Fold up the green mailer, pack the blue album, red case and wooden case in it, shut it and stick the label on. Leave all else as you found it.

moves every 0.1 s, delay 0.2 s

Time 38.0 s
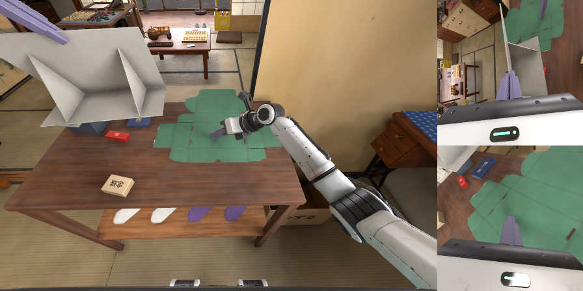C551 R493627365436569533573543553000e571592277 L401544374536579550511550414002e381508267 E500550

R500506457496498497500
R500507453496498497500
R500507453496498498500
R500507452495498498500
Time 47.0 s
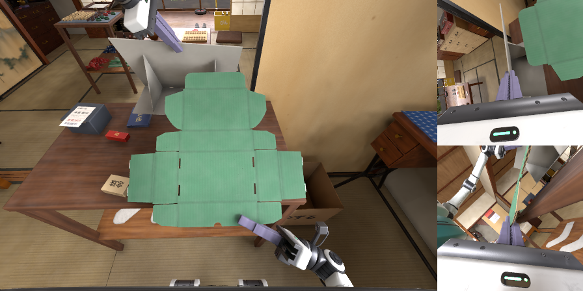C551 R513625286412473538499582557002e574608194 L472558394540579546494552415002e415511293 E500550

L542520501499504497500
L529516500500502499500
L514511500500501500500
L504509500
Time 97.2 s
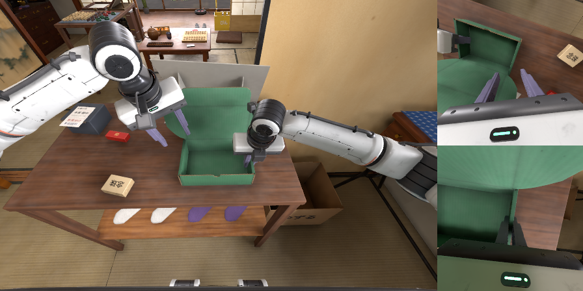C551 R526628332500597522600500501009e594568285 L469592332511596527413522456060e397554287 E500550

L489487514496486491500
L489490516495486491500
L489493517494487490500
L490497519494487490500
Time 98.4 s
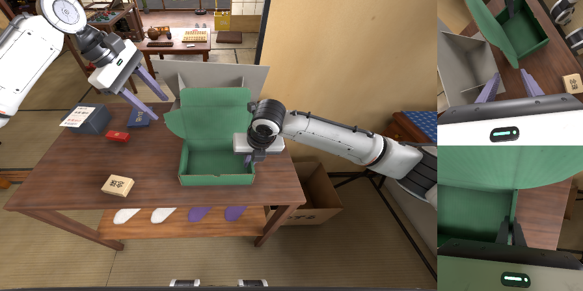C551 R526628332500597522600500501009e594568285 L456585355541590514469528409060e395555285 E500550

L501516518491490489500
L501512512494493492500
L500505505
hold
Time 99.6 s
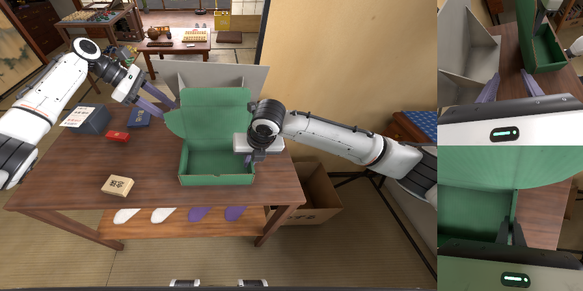C551 R525628332500597522600500501009e594568285 L462599364569572501500502400060e406562289 E500550

L496500472
L498500470
R502500501500502499505 L501500468
L505499474
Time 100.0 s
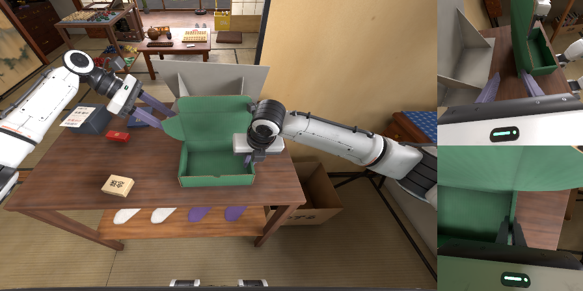C551 R525628331499597523600500503009e594568285 L462600351570571502502500400059e394569278 E500550

R501501501499503499500 L509499483
L514499492
L517499500
L520499507
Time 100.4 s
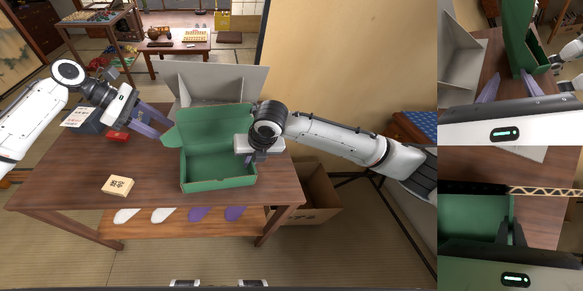C551 R525627331498597523600501504011e595568284 L463600342570571502502500400059e390571273 E500550

L522499512
L524499518
L525500522500500499460
L526501513500500499460
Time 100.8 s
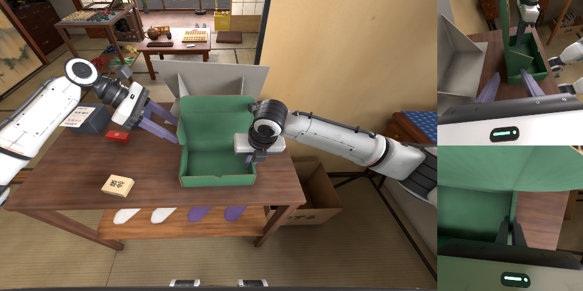C551 R526628332500598522600500501009e594568285 L470600344570571501501500400060e394572277 E500550

L525502501501499500460
L516502497501499500460
L506502499500500500481
L501501501500500500500
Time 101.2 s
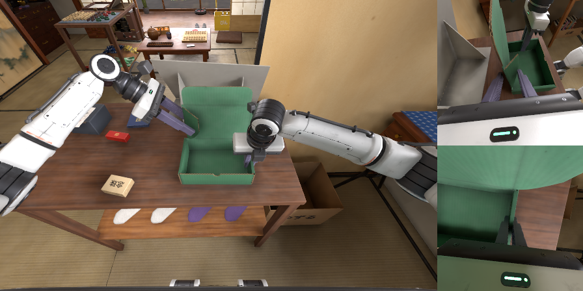C551 R526628332500598522600500500009e593568285 L482600348571571500501500400021e402572283 E500550

L501500501
L501500500500500500497
hold
hold
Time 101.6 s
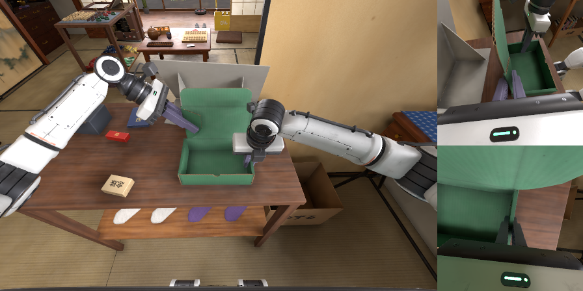C551 R526628332500598522600500500009e593568285 L483601348571571500501500400012e403572283 E500550

L501500501501499500540
L500500501501499500540
L499500500500499500540
L497500500500499500540
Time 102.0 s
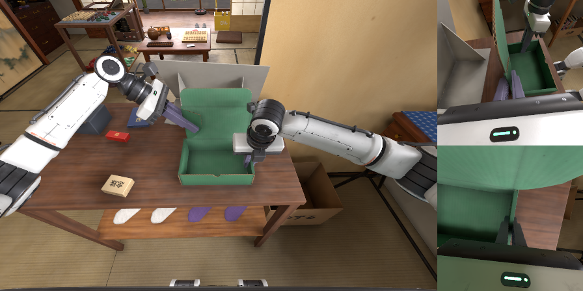C551 R526628332500598522600500501009e593568285 L483600348571571500501500400009e403572283 E500550

L495499499500500500540
L488497498500500500524
L480495497
L467491494e478493488
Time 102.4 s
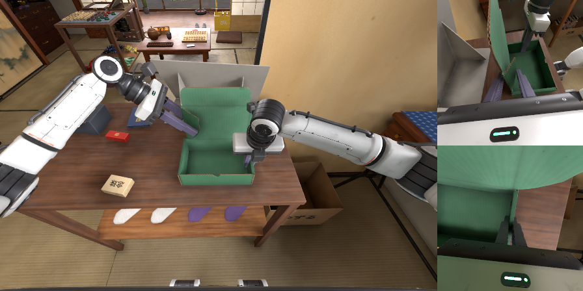C551 R525628332500598522600500500009e593568285 L481600348571571500500500400049e401572282 E500550

L461488492
L473492494
L491498497
hold
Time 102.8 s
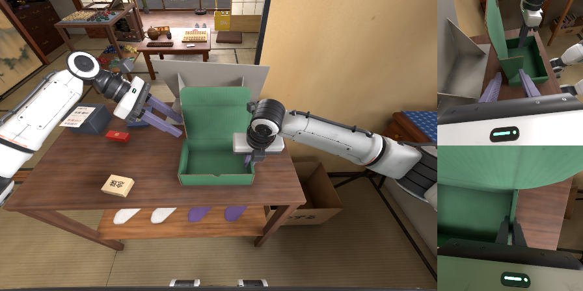C551 R525628332500598522600500501009e593568285 L468597346571571501501500400050e394569278 E500550

hold
hold
hold
R501500500500500500515
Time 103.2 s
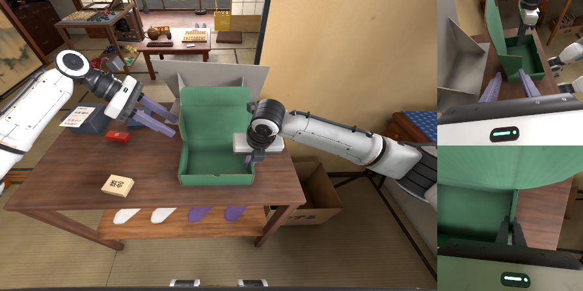C551 R525628332500598522600500501009e594568285 L466596345571571501501500400050e392569277 E500550

hold
R500500500
hold
R500495500 L499501502501501501500
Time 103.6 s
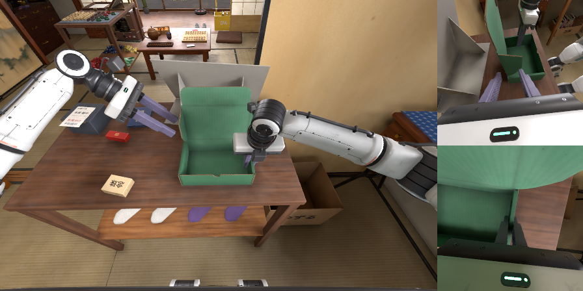C551 R526628332500598522600500501021e594568285 L466596345571571501501500400050e392569277 E500550

R499478499 L492505508504506505500
R498462499 L486509514507510508500
R496461499 L483512516509512510500
R497464501500498500536 L482512515509512511500
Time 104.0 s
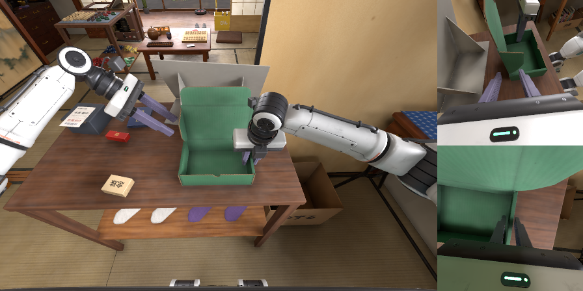C551 R525621331500597522600500501024e594566286 L464597348567574500495504400050e394568279 E500550

R504461508501492502500 L482511515509512511500
R512458514502486505500 L482510515510512510540
R515460517503484506500 L481510516510512510540
R514463518504483505500 L480510516509512511540
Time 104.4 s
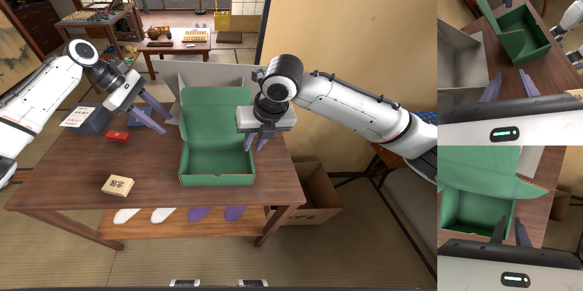C551 R526604333496597523600502509024e594559288 L456602355555584499475516405050e398563284 E500550

R513468519505483505500e517484493 L480510516509512511540
R513472519505483505500 L480509517510512510540
R512475518504483506500 L479508518510512510539
R510479518504483506500 L478509519509512511500
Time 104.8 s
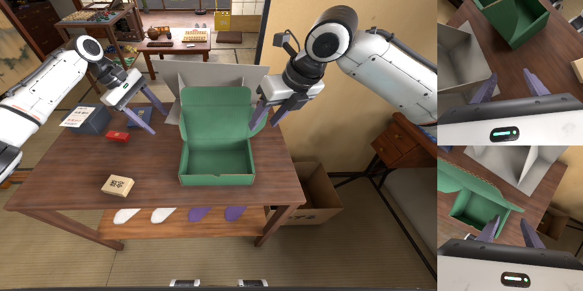C551 R532588341481595527593509535060e603552285 L447607362542591503454523414086e401559288 E500550

R509484517505483505500 L479508520509511511500
R508487517505483505500 L479508520509511510500
R507490517505483505500 L478507521510512510500
R506494516505483505500 L478507522510512511500
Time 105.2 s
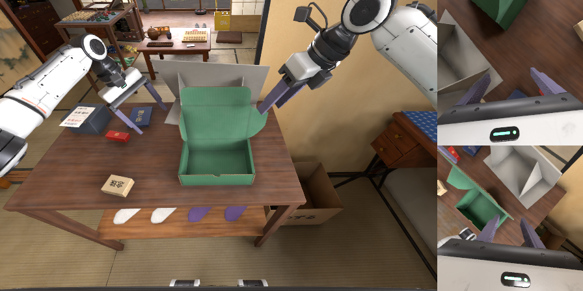C551 R537579349466591526580513559060e607549283 L438610370528596509436526428114e404556291 E500550

R504499515505483505500 L478507522510512511500
R503503515506483505500 L478506523509512510500
R501507515506483505500 L479506523509512510500
R500511514506483505500 L480506522510512511500
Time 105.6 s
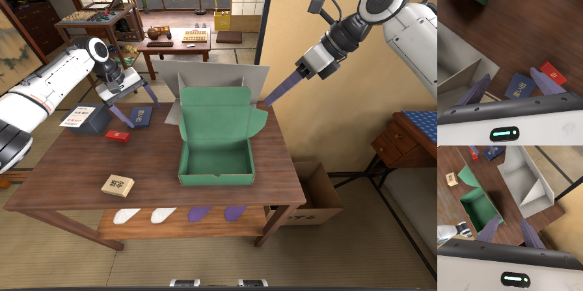C551 R539577356453586521561514578060e607550283 L428613380516597519420524445114e407554293 E500550

R497516513506483505500 L481506522510511511500
R495520511506483505500 L482507521510511510500
R494525510506483505500 L485508520510512510500
R492529508506483505500 L486509517509512510500
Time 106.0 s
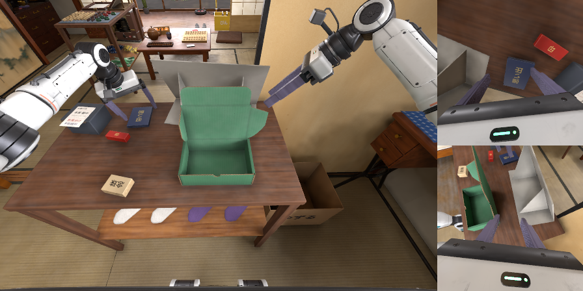C551 R539583362441580514537511592060e603553285 L420616390505595531408517464114e410553294 E500550

R489530505506484505500 L489509513509512510500
R488528502506485505500 L492509510509511510500
R490520499505487504500 L495508506508509508500e486507492
R493511497504491503500 L499506502505507505500
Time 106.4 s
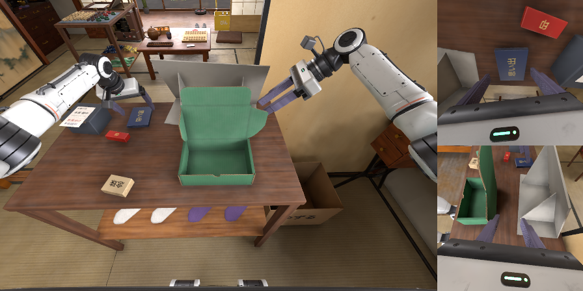C551 R535596365432574505512505599060e595558288 L414620397498590544402506484114e409556293 E500550

L499503500
R500501500501499500500 L500501500501501501500
hold
hold
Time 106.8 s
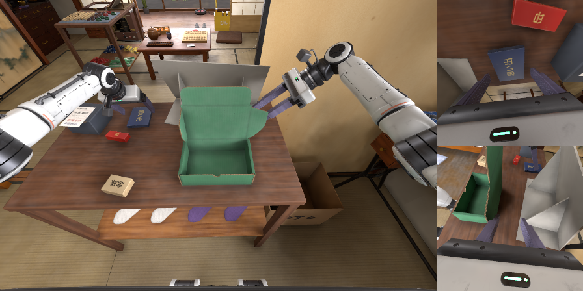C551 R532600364429571500501500600060e590560290 L413622398496587550400500492114e405558290 E500550

L500500500
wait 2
L500501500
L499505500
L499510500500499500500
